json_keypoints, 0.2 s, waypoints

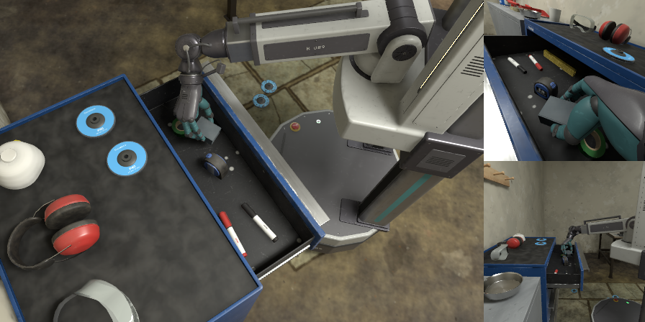R 483 247 69, -42 12 -90, 27 96 1, 44, tips 15 16 122, 23 75 123, 6 75 123, -8 28 64, -17 31 57. Camera 307 816 1060, 5 -45 -89, -98 -20 5
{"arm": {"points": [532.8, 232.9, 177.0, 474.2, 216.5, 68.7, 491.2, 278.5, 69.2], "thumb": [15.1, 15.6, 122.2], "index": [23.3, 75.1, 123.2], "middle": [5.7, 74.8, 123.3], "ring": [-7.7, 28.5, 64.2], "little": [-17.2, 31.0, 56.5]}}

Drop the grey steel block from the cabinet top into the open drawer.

{"arm": {"points": [532.6, 232.9, 142.2, 476.9, 223.5, 33.4, 490.0, 271.2, 33.9], "thumb": [17.1, 39.6, 116.1], "index": [22.4, 63.2, 121.2], "middle": [5.7, 61.8, 119.3], "ring": [-8.0, 28.8, 64.9], "little": [-16.3, 30.2, 57.7]}}
